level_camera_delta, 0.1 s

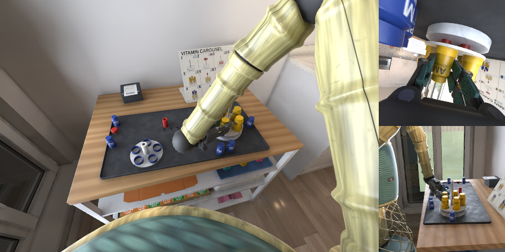R 153 482 481, 74 26 62, -64 0 77, 39. Camera 1372, 0 71 70, 100 0 0

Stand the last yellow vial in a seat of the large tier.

R500500500500500500513
